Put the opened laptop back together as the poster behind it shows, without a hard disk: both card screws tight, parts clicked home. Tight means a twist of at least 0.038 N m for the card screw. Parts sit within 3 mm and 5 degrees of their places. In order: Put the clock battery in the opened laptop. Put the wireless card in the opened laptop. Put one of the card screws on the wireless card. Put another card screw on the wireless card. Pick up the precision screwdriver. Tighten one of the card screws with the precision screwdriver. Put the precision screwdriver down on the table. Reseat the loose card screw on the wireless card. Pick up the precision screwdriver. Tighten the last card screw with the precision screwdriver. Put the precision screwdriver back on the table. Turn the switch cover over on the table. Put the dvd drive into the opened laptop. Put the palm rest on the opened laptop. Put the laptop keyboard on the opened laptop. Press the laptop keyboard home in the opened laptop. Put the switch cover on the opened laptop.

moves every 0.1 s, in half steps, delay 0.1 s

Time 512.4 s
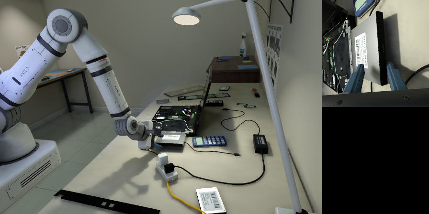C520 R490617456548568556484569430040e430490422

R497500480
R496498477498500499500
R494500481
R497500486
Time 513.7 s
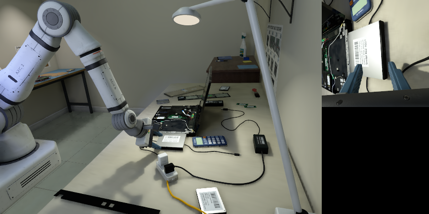C520 R489612451548572551483564426052e425486420

R502458507
R503478503
hold
R500500500
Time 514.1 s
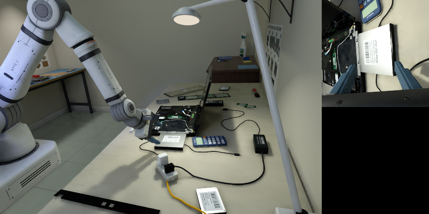C520 R489605452547572551482564426070e419480421

hold
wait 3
R503500497496498499500
R509500493493498497500
R514502490489498494500
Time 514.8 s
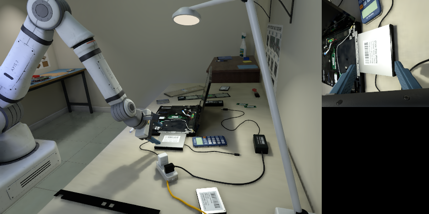C520 R489605451548572550484563424070e419480421

R520502486485496490500
R526504482479492488500
R530504477475492486500
R533504474471490487500
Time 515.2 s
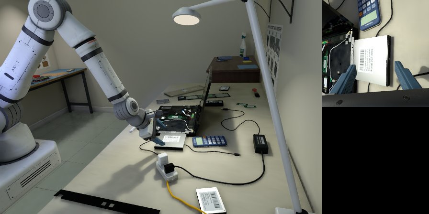C520 R494606448551575543491554416070e420480422

R535504470466488487500
R535502468462488488500
R532504465459486489500
R531504464456482492500
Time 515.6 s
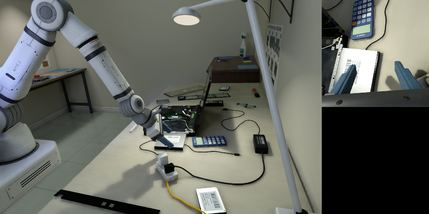C520 R501607441555579528504531405070e421481423

R528504466456480496500
R525502469455478500500
R518500470456476505500
R512500473459474508500
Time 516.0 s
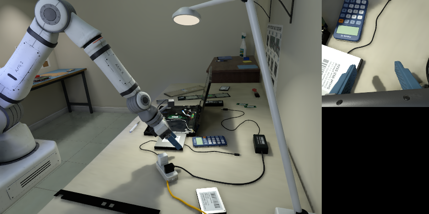C520 R507608434553585508522495403070e422483425

R508500478459472512500
R502500484463470518500
R495502492468468522500
R490502498472466524500
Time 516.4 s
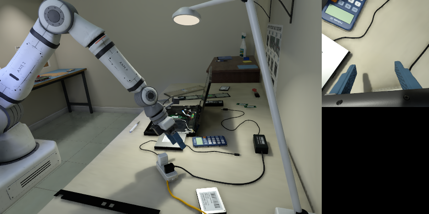C520 R508608430544590496541476412070e423484427

R487500506476464525500
R485498511482462525500
R481498516486462527500
R480498520490464526500
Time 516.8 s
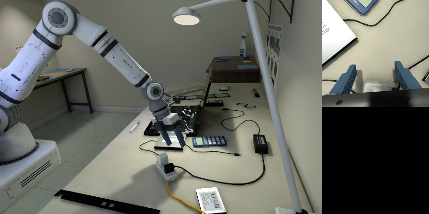C520 R504608432527596490571474434070e424485429

R480496525495464524500
R481496527500464523500
R481494529500466522500
R482494530504470519500
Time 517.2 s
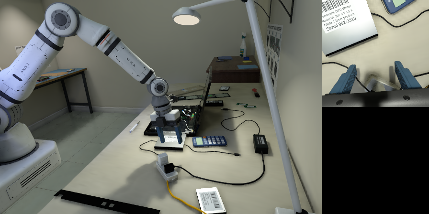C520 R501607437513599493587485453070e425486431

R484494526504474517500
R487494523506476513500
R488494519505480510500
R490494515503486508500
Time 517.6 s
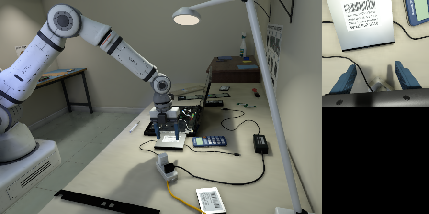C520 R497606442503600498595496471070e426487432

R494496511502490505500
R498498506503494503500
hold
R500500500
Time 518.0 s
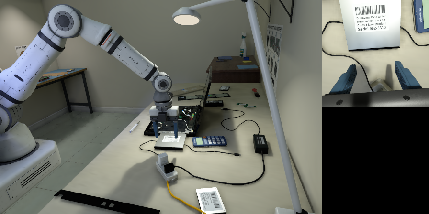C520 R496605444500600500597500477070e426487432

hold
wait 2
R500510500
R498524499
R498544499
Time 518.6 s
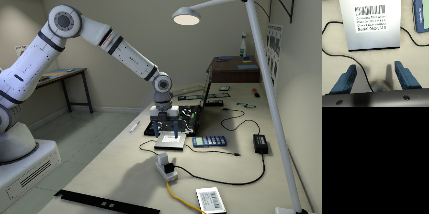C520 R496606444500600500597500477070e426488432

R501554498
R501554498
R500546500
R500532504
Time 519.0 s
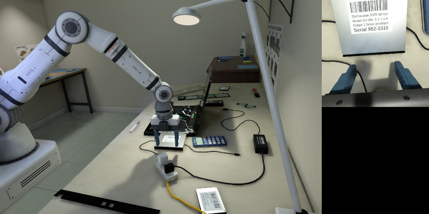C520 R496616444500600500597500477070e431493433

R502520511
R504510519
R506502524
R507498526
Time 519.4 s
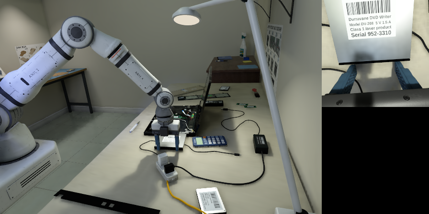C520 R497622447500600500597500477070e433497435

R506498528
R507500533
R508500535
R509500538
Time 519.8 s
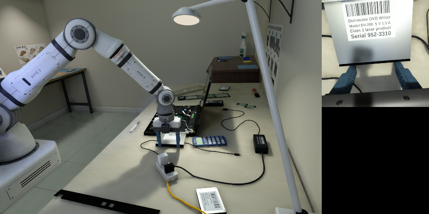C520 R498621452500600500597500477070e434498438

R509498538
R509498540
R509498538
R509500538
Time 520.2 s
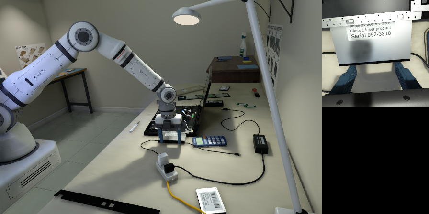C520 R500621460500600500597500477070e434500442

R508500535
R506500530
R505498521
R503498510
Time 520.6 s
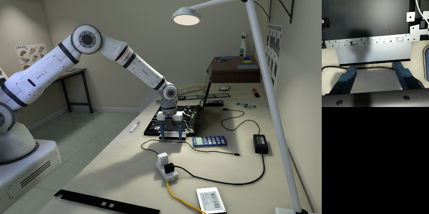C520 R502621469500600500597500477070e435503447

hold
hold
hold
R502500507
R503500514
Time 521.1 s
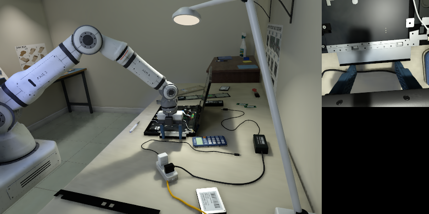C520 R502621469500600500597500477070e435503447

R505500521
R506500524
R505500521
R503500516
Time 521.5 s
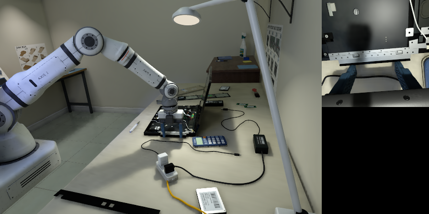C520 R503621474500600500597500477070e435505449

R504498512
R504498512
R502500511
R500500511
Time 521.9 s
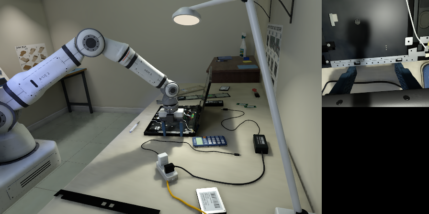C520 R504621476500600500597500476070e435505450

hold
hold
hold
R501500503
R500498500500498500460
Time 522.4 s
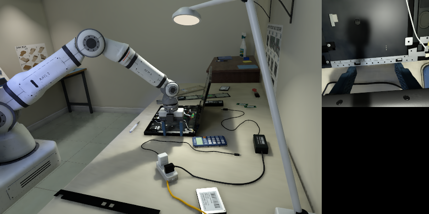C520 R504621477500600500597500476070e435506451

R500488500
R500472500
R502454507
R503448514
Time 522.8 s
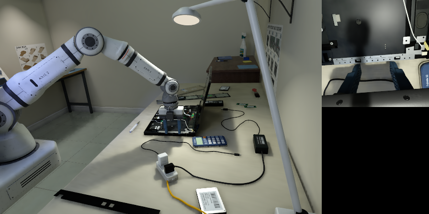C520 R504617477500600500597500477048e435504450

R503456514
R503470510
R500484504
hold
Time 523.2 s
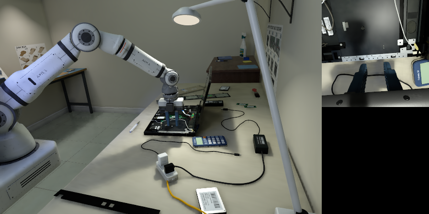C520 R505609479500600500597500477030e432500451

hold
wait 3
R500502500
hold
hold
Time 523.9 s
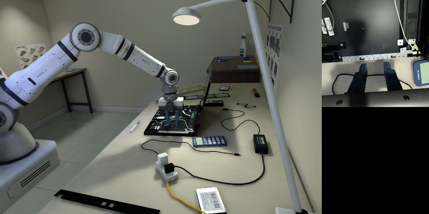C520 R505609479500600500597500477030e432500451

hold
R500500496500510500494
R501500492500522500500
R499500487500540500500
R497502484500556500500
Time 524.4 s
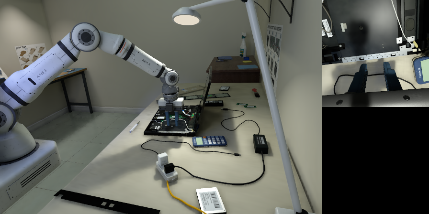C520 R505609479500600500595500470025e432500450

R497502480500566500500
R498502478500570500500
R498502478500572500500
R498502478500572500500
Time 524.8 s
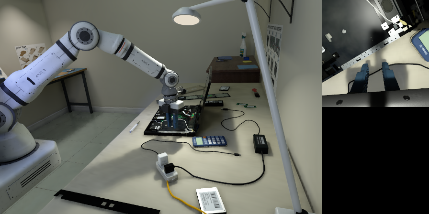C520 R504609475500600500572500430024e432499448

R498502478500572500500
R498502478500574500500
R497502480500572500500
R497506480500570500500
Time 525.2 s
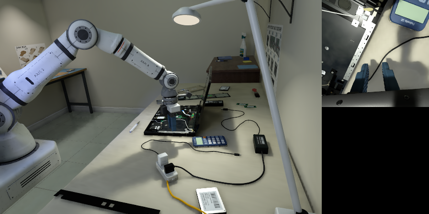C520 R504610470500600500525500403024e432498446

R498514482500558500500
R499526485500544500500
R499542491500526500500
R499552497500512500500
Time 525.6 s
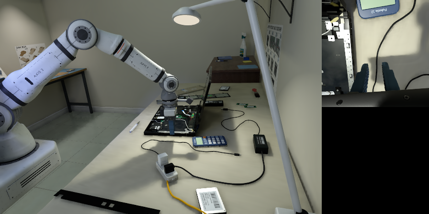C520 R503614466500600500480500402024e433500444

R500548500
R500538500
R500522500
R500512500
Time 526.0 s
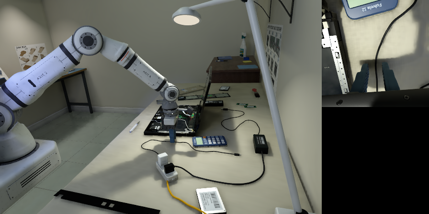C520 R503624466500600500477500403024e436504445

R500504500
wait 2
R500502500
R500500500500500500497
hold
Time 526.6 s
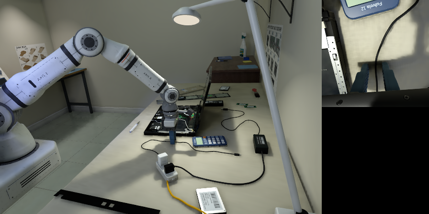C520 R503624466500600500477500403024e436505445

hold
R500500500500500500497
hold
R500500500500500500497
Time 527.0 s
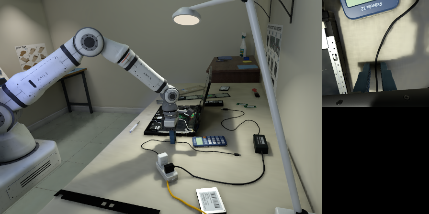C520 R503624466500600500477500403018e436505445

hold
R500500500500500500497
hold
R500500500500500500497
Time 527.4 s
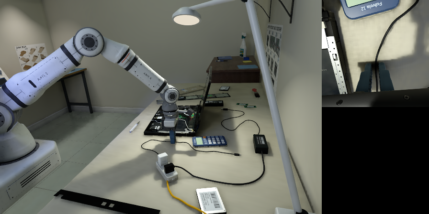C520 R503624466500600500477500403012e436504445

hold
R500500500500500500497
hold
hold
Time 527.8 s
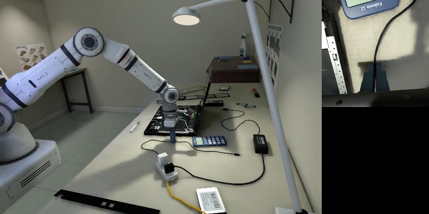C520 R503624466500600500477500403003e436505445

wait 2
R500494500
R500486500
R505480504
R510480508
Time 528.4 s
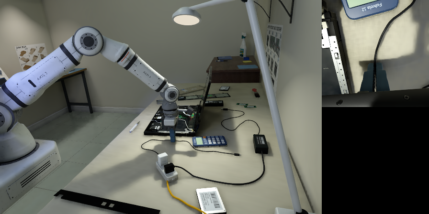C520 R503622466500600500477500403003e436504445

R518488515
R523496519
R525502520
R523502517
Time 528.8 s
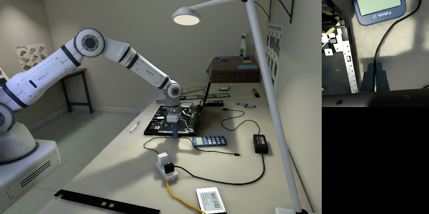C520 R508620470500600500477500403003e437506447

R515510512
R508516507
R503518503
R500514500
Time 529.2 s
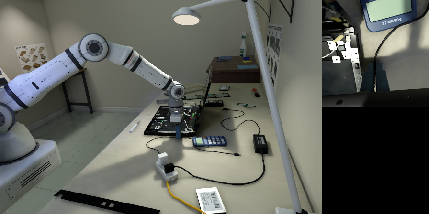C520 R510623471500600500477500403003e439510448

hold
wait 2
R500500500500500500507
hold
hold
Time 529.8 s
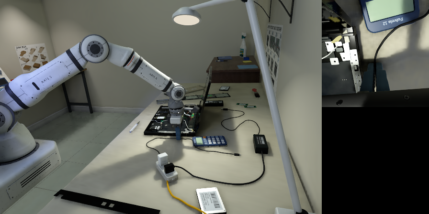C520 R510624471500600500477500403003e439511448

hold
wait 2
R500498500
R500494500
R500484500
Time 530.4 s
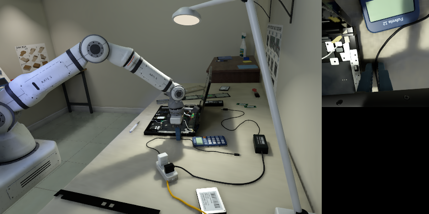C520 R510624471500600500477500403010e439511448

R500472500
R494462500500496500514
R485460499500492500500
R474464496500484500500
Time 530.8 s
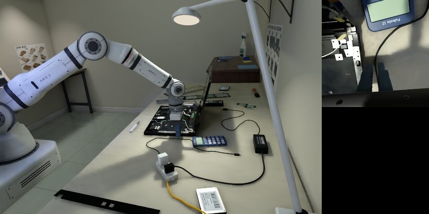C520 R510619471500600500478500402010e437507448

R459476495500474500500
R450484496500468500500
R444490496500466500500
R442492495500464500500
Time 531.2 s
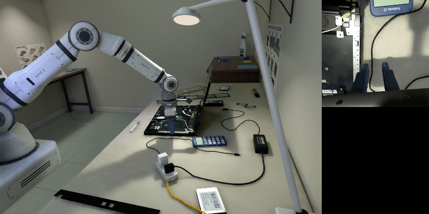C520 R502613471500600500495500400024e432498447

R440492494500464500500
R442492495500464500500
R442492495499464502500
R440494494499464502500
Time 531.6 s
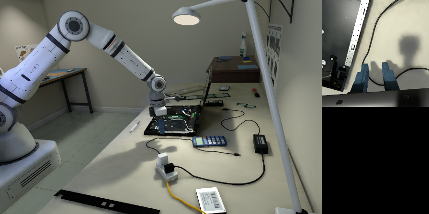C520 R489611470501600500522500402024e425490446

R442492495500464500500
R445492494500464500500
R448494495499468502500
R456496496499474502500
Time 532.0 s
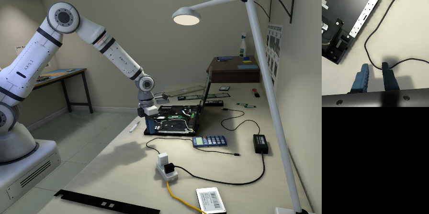C520 R475610468500600500550500413024e417482446

R469496497500482500500
R484498498500490500500
R494498500
hold
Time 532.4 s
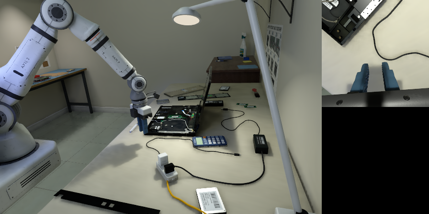C520 R470609468500600500559500419024e414480445

hold
hold
R492492503500498500540
R481482510500496500540
R462468522500490500540
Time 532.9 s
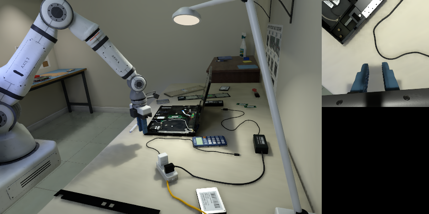C520 R469609468500600500560500420027e414479445

R446460531500486500540
R430458538500484500540
R421458541500482500540
R417460545500480500538
